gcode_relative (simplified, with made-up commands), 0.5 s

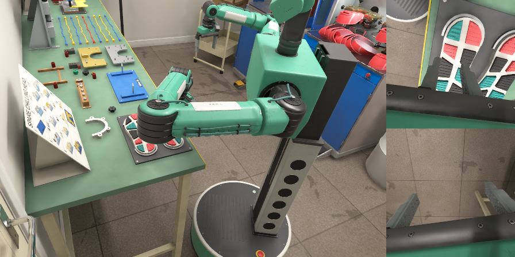R 344 -532 1053, 0 1 -100, 75 66 1, 110. L 426 38 963, 1 0 -100, 83 56 1, 33. Base. Camera 336 979 1700, 1 -77 -63, -99 -9 9

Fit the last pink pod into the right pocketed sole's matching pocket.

T2 G91 G1 X71.2 Y-32.9 Z79.9 A0.1 B0.2 C0.1 S110.0
